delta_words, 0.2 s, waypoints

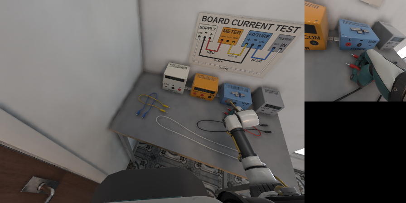R 463 686 431, -20 95 26, 78 -1 63, 1, tips 18 35 105, 18 59 107, 6 43 74, -10 40 66, -21 39 60. Base. Head -3 52. Camera 681, 0 78 62, 100 0 0

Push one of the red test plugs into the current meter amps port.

R down 4 near 1 tipleft 1 close 1t500502498i501496498m500500498r500500498l500500498 B500500500
